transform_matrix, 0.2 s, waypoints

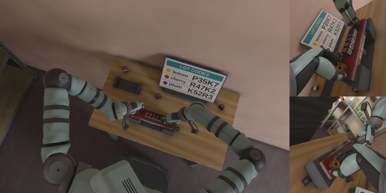R 388 -83 960, 0 -1 -100, -26 97 -1, 22, tips 12 21 104, 20 56 105, 6 57 105. L 390 91 961, 0 0 -100, -80 60 0, 21, tips 13 -21 105, 21 -55 105, 5 -55 105. Base. Camera 101 -62 2256, 27 10 -96, 32 -95 -1
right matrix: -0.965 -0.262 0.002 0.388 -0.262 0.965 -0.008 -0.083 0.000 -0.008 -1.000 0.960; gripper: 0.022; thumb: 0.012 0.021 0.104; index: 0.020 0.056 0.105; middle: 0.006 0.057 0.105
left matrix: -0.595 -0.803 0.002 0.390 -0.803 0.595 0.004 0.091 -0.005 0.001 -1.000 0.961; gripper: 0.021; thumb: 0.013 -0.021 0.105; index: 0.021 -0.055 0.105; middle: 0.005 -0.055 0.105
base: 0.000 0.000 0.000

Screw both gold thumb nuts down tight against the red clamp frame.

right matrix: -0.992 0.129 -0.003 0.388 0.129 0.992 -0.003 -0.083 0.002 -0.003 -1.000 0.960; gripper: 0.007; thumb: 0.014 0.033 0.102; index: 0.019 0.050 0.104; middle: 0.005 0.050 0.103
left matrix: -0.867 -0.498 0.002 0.390 -0.498 0.867 0.004 0.091 -0.004 0.002 -1.000 0.961; gripper: 0.006; thumb: 0.014 -0.035 0.101; index: 0.020 -0.049 0.104; middle: 0.005 -0.050 0.104
